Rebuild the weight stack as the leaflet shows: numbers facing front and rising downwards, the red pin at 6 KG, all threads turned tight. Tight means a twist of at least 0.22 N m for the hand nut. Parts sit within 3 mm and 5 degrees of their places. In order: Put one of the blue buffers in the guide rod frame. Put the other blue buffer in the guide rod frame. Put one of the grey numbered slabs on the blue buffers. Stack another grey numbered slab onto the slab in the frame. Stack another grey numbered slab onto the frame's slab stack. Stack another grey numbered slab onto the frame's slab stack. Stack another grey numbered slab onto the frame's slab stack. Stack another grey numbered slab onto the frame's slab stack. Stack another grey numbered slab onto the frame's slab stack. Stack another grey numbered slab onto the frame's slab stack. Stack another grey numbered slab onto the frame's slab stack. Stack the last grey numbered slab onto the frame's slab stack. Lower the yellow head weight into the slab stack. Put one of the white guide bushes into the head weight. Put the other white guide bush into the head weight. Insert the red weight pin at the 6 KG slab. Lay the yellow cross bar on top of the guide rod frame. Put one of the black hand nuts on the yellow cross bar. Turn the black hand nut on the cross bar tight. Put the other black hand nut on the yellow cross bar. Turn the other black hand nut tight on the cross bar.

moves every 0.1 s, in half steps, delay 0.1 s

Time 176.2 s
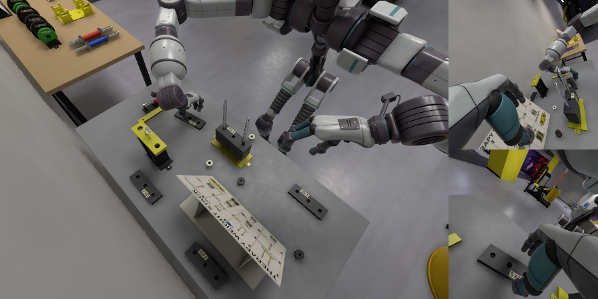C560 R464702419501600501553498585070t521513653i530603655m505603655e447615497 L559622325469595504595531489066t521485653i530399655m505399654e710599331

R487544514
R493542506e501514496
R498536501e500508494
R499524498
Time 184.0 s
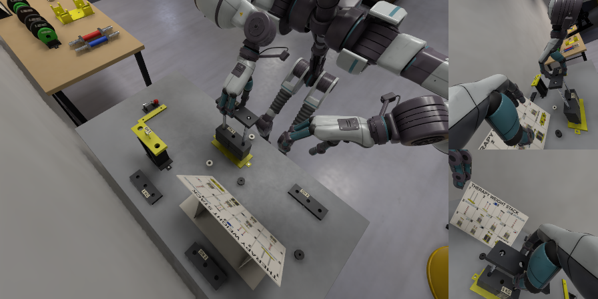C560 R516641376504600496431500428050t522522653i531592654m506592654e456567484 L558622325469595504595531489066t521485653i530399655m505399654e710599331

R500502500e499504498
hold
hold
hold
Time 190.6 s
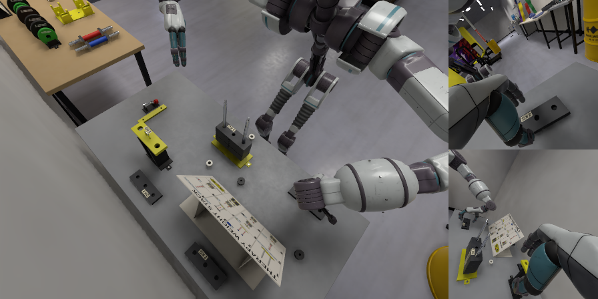C560 R464622419504595469513469406067t521514653i530602655m506602655e467601570 L594702314502600501430502429069t521487653i530397655m505397654e671608313

L510544491e496512499
L503536497e491508498
L499526498e491508498
L500522500e493506498
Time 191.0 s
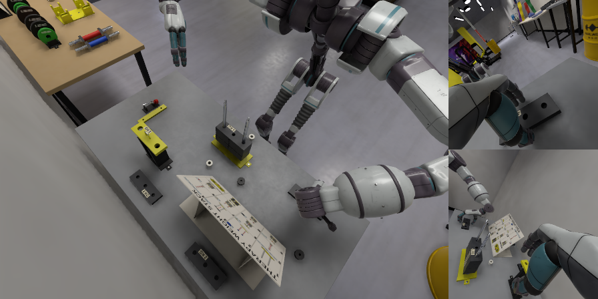C560 R464622418504595469513469406067t521514653i530602655m506602655e467601570 L596711312502600501430502429069t521487653i530397655m505397654e671611313

hold
hold
L500506500
L500506500502502499500
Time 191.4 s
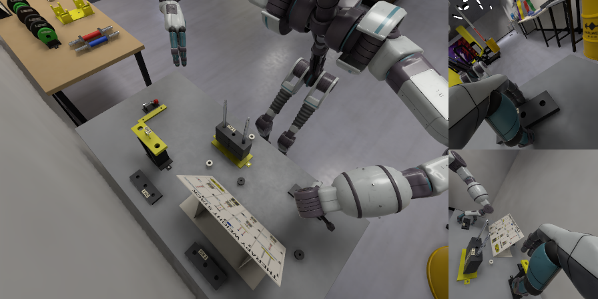C560 R464622419504595469513469406067t521514653i530602655m506602655e467602570 L596713312501600500430501429070t522487653i530397655m505397654e670612313

hold
hold
Lt499498500i500502500m500502500
Lt499494500i500505500m500505500
Lt499490500i500508500m500508500
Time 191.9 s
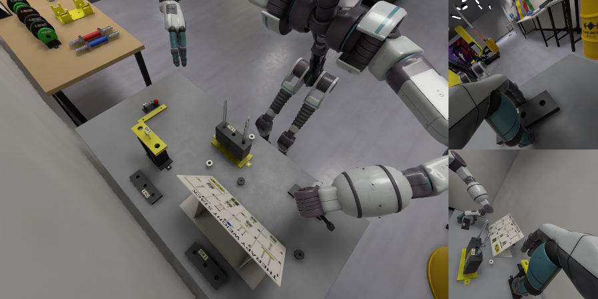C560 R464622419504595469513469406067t521514653i530602655m506602655e467602570 L596713312501600500429500429069t522487653i530397655m505397654e671612313

Lt499487500i500510500m500510500
Li500511500m500511500
Lt500489500i499500500m500499500
Lt500501500i500501500m501500500
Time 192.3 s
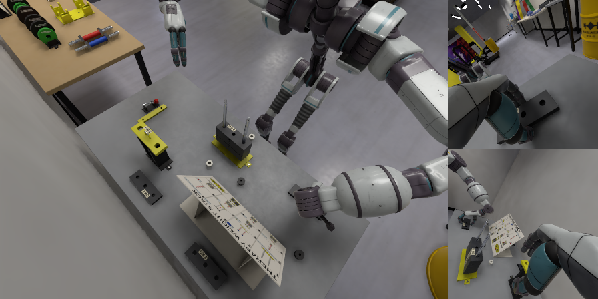C560 R464622419504595469513469406067t521514653i530602655m506602655e467602570 L596713312500600500429500429053t521480653i530407655m505407655e671612313

Lt501487498i500509498m500504498
Lt502475495i500519496m500511497
Lt503464491i500525494m500513497
hold
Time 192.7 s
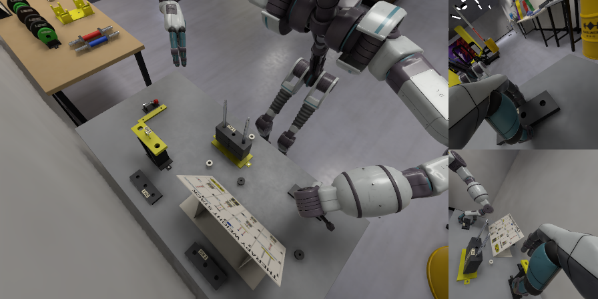C560 R464622419504595469513469406067t521514653i530602655m506602655e467602570 L596713312500600500429500429050t521479653i530408654m506408654e670612313

L502502499t503463491i499524494m501513497
L502500499
L502498499
hold
R500500500 L500494500
L500488500
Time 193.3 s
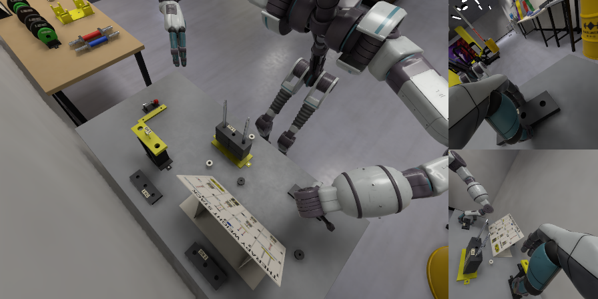C560 R464622418504595469513469406067t521514653i530602655m506602655e467602570 L596713312501600500429501429049t521479653i529409654m506409654e671612313

L500472500
L500456500
L499450502
L499452502
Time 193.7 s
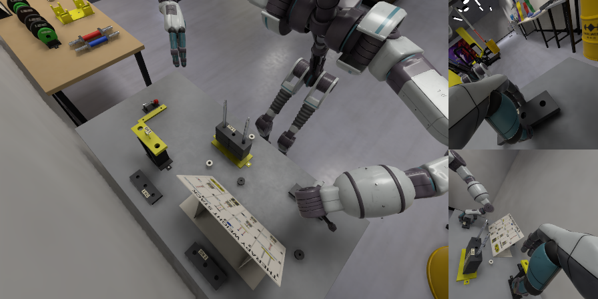C560 R464622418504595469513469406067t521514653i530602655m506602655e467602570 L597709312501600501429502429049t521479653i530409654m506408655e672611313

L501468502
hold
L500494500
L498494501
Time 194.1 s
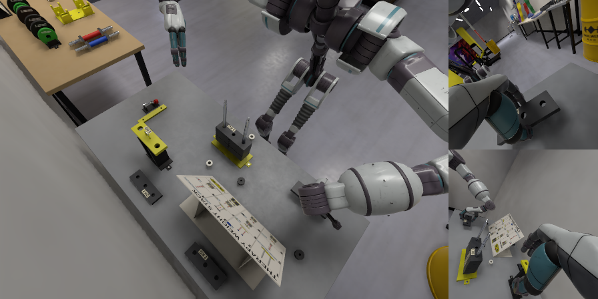C560 R464622418504595469513469406067t521514653i530602655m506602655e467602570 L597703312501600501429502429049t521479653i530409654m506408655e673609314

hold
hold
hold
L499492502
Le496492499
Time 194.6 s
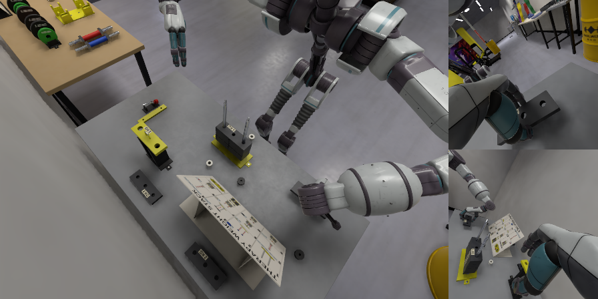C560 R464622418504595469513469406067t521514653i530602655m506602655e467602570 L596703312501600501429502429049t521479653i530409654m506408655e673609313

hold
L501494502
hold
L498484507
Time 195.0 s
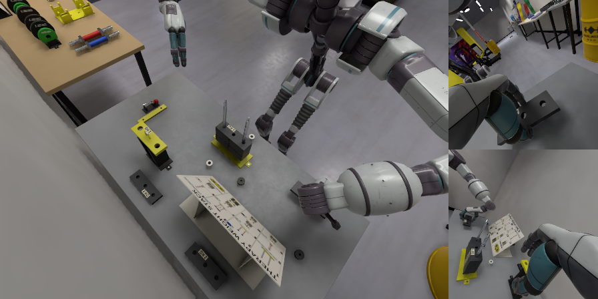C560 R464622418504595469513469406067t521514653i530602655m506602655e467602570 L596703312501600501429502429049t521479653i530409654m506408655e673608313

L494464514
L485440529
L478420546e498474501
L467406559e489470499
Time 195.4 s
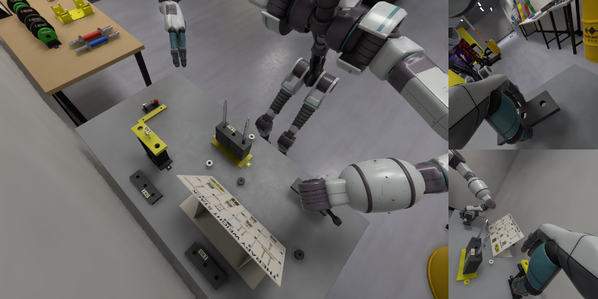C560 R464622418504595469513469406067t521514653i530602655m506602655e467602570 L595697315501600501429502429049t521479653i530409654m506409655e674607314

L460400563e481468497
L454400565e470460496
L450402566e461460494
L446402567e455460496
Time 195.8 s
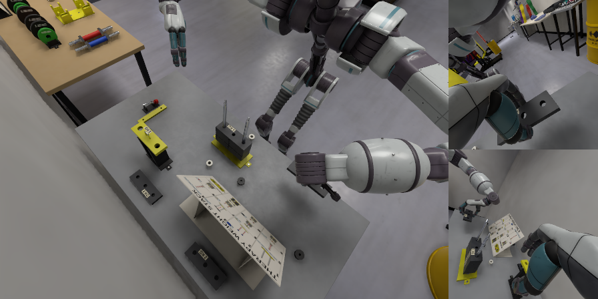C560 R464622418504595469513469406067t521514653i530602655m506602655e467601570 L587678328501600500429501429049t521479653i530409654m506408655e670600313

L444408568e451462495
L440408567e439458496
L435412566e433456498
L430414563e428450502
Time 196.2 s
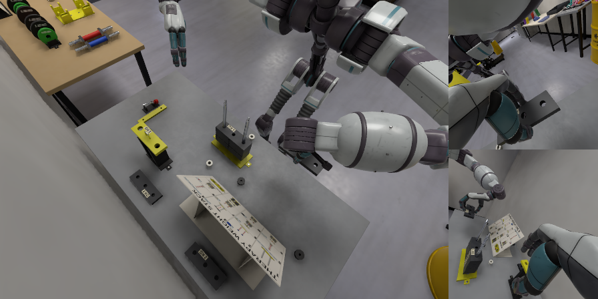C560 R464622418504595469513469406067t521514653i530602655m506602655e467601570 L575659342501600500429501429049t521479653i530409654m506409655e659591312

L424416563e420454504
L420420562501498502500e413456508
L416426563e410454513
L411434560e405454518
